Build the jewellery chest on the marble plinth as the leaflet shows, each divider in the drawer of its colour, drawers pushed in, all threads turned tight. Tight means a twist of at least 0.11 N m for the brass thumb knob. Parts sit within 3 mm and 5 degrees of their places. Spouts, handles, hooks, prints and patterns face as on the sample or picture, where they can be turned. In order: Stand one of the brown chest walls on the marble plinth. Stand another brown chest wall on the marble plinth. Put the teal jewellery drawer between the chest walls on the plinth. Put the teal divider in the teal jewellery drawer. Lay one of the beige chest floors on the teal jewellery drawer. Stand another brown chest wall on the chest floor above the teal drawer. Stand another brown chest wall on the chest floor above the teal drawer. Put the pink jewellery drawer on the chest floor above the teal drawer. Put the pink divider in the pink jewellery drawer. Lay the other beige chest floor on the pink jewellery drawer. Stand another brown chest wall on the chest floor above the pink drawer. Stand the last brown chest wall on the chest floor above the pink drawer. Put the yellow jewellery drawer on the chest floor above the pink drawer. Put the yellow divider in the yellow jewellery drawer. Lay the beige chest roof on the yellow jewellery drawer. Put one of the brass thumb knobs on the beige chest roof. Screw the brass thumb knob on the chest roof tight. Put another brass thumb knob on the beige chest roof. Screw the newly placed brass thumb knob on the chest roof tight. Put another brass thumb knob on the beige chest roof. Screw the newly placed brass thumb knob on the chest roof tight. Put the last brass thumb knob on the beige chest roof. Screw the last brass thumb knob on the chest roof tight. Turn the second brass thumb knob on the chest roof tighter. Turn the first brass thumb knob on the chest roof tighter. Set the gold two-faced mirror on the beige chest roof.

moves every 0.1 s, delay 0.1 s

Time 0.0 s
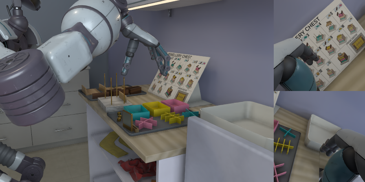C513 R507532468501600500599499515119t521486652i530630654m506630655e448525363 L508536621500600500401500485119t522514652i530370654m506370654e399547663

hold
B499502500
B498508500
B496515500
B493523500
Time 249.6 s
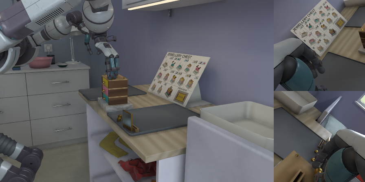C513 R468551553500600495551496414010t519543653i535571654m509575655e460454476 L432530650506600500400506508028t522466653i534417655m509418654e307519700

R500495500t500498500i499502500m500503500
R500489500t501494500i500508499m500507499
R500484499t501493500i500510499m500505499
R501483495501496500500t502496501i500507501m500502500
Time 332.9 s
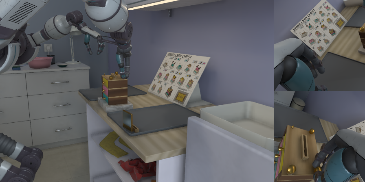C513 R484551557505600503517496599005t521546652i534573655m508570653e446452431 L432529650506600500400506508028t522466653i534417655m509418654e307518700

R499499501500519500500e494489506
R499499501500519499500e498496502
R499499501499519499500e502501501
R499500502499522499500e507510498
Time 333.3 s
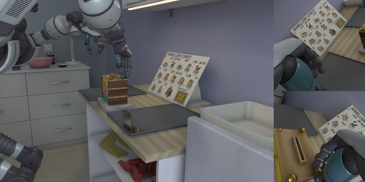C513 R483551557505600502545496589005t521546652i534573655m508571653e443446434 L433529650506600500400506508028t522466653i534417655m509418654e307518700

R499500502499528499500t504519493i497487495m500494497e514522496
R500499502500533499500e521533498
R500499502500537499500e525535506
R500499502499542499500
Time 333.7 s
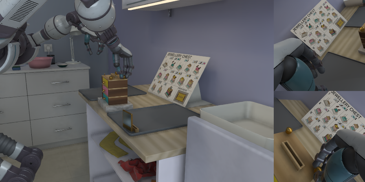C513 R483551557505600500572496569005t521546652i534572654m508571653e448453432 L432529650506600500400506508028t522466653i534417655m509418654e307518700

R500499503499546499500t505521492
R500499503498550499500e513484560
R501499503498554500500
R501499503498556500500
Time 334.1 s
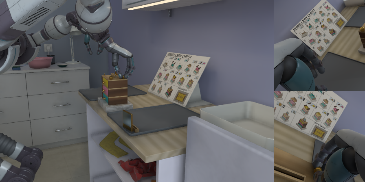C513 R483551558504600498599496513006t521546653i534572654m509571653e455455447 L432529650506600500400506508028t522466653i534417655m509418654e307518700

R502499502498557500500
R502499502498558500500
R502499501497558500500e509508553
R502499501497550500500
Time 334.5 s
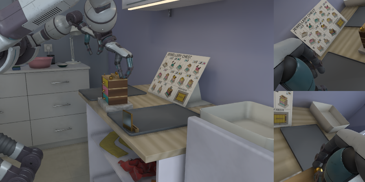C513 R483551559500600497572498431005t518546652i534571654m509573654e461456476 L432530650506600500400506508028t522466653i534417655m509418654e307518700

R501499500498540501500t510521492i497490496m499491496
R500499499499528501500e503507517
R500499499499518501500m499488495
R499499499498510500500
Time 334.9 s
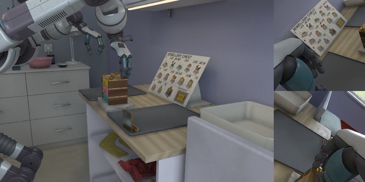C513 R484551559498600497529498404005t517546652i534569653m508574654e462458484 L433530650506600500400506508028t522466653i534417655m509418654e307518700

Rt511521493
hold
R497499499500500501500t503520493
R497499499t499515495i499494498m500490496
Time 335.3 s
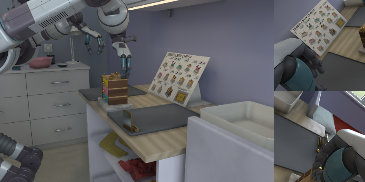C513 R484551559498600496523496403003t528548652i533568653m508574654e462459485 L433530650506600500400506508028t522466653i534417655m509418654e307518700

R497498499500498501500t498505498i500498499m500496498
R497498499500497500500t498499500i500501500m500501500
R497497499500495500500t498498500
R497496499500493501500i500501500m500501500
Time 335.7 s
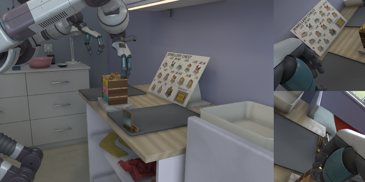C513 R484551559498600496525497403004t529548652i534569653m508575654e462459484 L433530650506600499400506508028t522466653i534417655m509418654e307518700

R497496499499487501500t498499500i500501500m500501500
R497497499499479501500t498498500i499501500m500502500
R497498499500468500500t497494500i499505500m500504500e495491482
R497500499501458500500t495492500i500507500m501503500
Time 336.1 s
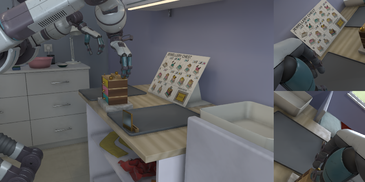C513 R484550559498600495541496409009t528544653i533572654m508576654e462457482 L432530650506600499400506508028t522466653i534417655m509418654e307518700

R497500498500452500500t495494500i500507500e494492462
R498500498500450500500i501503501e501510450
R498500498500449500500e507530438
R499502497501450501500e506540434
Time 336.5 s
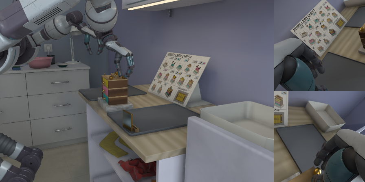C513 R483549559502600495591496458022t522537653i534579654m509579654e461460461 L432529650506600499401506508028t522466653i534417655m509418654e307518700

R500502497501455500500
R500502498501462500500
R499501499501472500500
R500502499501481500500
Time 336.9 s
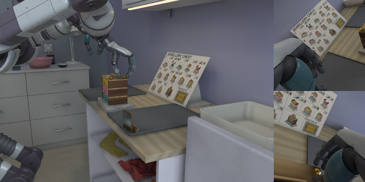C513 R483550558504600496599496510022t522537653i534579655m509579654e461468445 L433529649506600499401506508028t522466653i534417655m509418654e307518700

R500502500501490500500
R500501500500496500500
hold
hold
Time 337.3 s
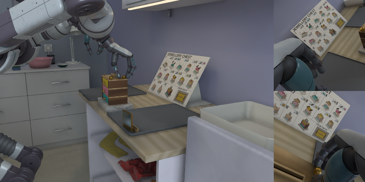C513 R483551558505600498596496527022t522537653i534579655m509579654e460471438 L432530650506600500400506508028t522466653i534417655m509418654e307518700

Rt500501501i500497500m500497500
Rt500504501i500495500m500495500
R500499499500501500500i500495500m500495500
R500499500500502500500t499506500i500495500m500495500e500497502
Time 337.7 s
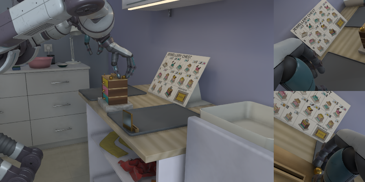C513 R483550558505600497596496527018t522538653i534576655m509576655e460471438 L432530650506600500400506508028t522466653i534417655m509418654e307518700

R500500500500503500500t499506500i500499500m500495500e500496505
R500500500500505500500t500502499i499498499m500499499e501497507
R500500500500510500500t501507497i499495498m500498498e503497511
R500500501500516500500t501512495i498492497m500495497
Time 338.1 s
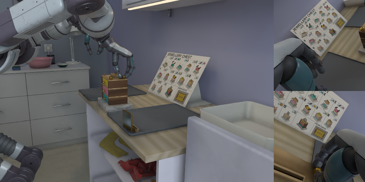C513 R483550558505600497597496523010t521543654i534574655m509572655e460470440 L432530650506600500400506508028t522466653i534417655m509418654e307518700

R500500501500523500500t502515495i498491497m500493497e506492529
R500499501499529500500i498491497
R500499502499533499500t504515495e507490541
R500499502499534499500t505518494i498490497m499493497
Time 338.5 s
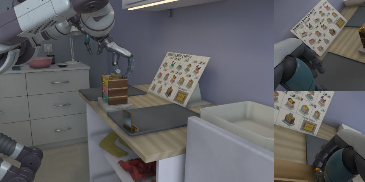C513 R483550558503600497599496487007t519545652i534572654m509571653e463467454 L432530650506600500400506508028t522466653i534417655m509418654e307518700

R500499501499533500500t506520493i498490497m499491496e506496539
R500500501499533500500t507520493
R501500500499530500500t509519493m499490495
R500500500499522500500e503502522
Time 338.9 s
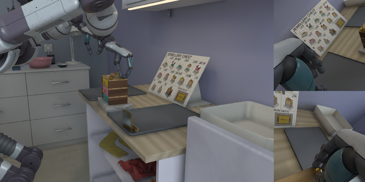C513 R483550559502600496586497448005t517546652i534570654m509572654e465466465 L432529650506600500400506508028t522466653i534417655m509418654e307518700

R500500499499514501500
hold
hold
R500501499t510518494i497490496
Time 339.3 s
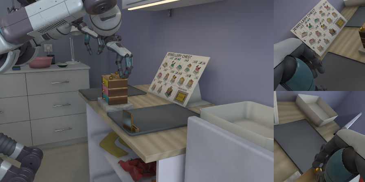C513 R483550559500600495572497431004t517547651i535571654m508571653e466467471 L432530650506600500400506508028t522466653i534417655m509418654e307518700

hold
Rt506511497i498494498m500495498
R500500499t501502500i500499500m500499500
Rt500499500i500501500m500501500
R500500499m500501500
R500499500i499501500m500501500
R500497500t500500499m500502500
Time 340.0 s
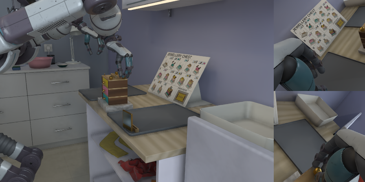C513 R483550559500600495572497431007t517545652i535573655m508572653e466467471 L432530650506600500400506508028t522466653i534417655m509418654e307518700

R500493500t500497500i500503500m500505500
R500487500t502492500i500507499m500507500
R500483498500498500500t503493501i499507499m501505501
R501483491500494500500t503495501i499504500m501503501e493488484
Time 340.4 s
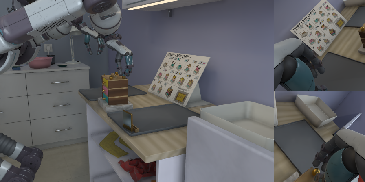C513 R483547559500600495572497431015t517541652i535577655m508577653e465466470 L432530650506600500400506508028t522466653i534417655m509418654e307518700

R501488482501488500500t502498501
R502495473501481500500
R503507464501475500500i500499500
R504523456502470500500e486517425
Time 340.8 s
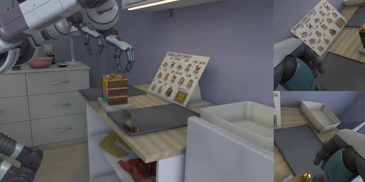C513 R483542553501600495582497443023t520536653i534581655m509579654e462463459 L432530650506600499401506508028t522466653i534417655m509418654e307518700

R504537451502466501500t501499500m500501500e481529415
R504545450502465501500e475537411
R504548451502465501500e468543411
R503550452502465501500e460546414
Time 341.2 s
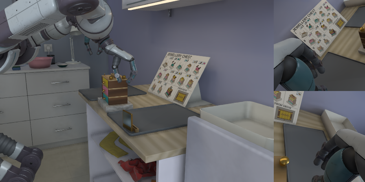C513 R486557532502600497600498491024t521536653i534580654m509580654e452477419 L432530650506600499401506508028t522466653i534417655m509418654e307518700

R503550452502466501500e454547422
R503546455502469501500e452542432
R503539460502472501500e455532447
R503532469502478501500e465522464
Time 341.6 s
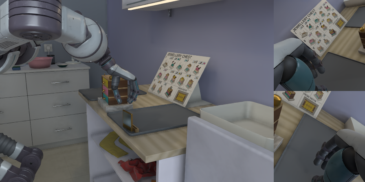C513 R487574515502600499595499532024t521535653i534580654m509580654e439491397 L432529650506600499401506508028t522466653i534417655m509418654e307518700

R503524478502484501500e475520476
R502514487501491501500e486515487
Le501500500
hold
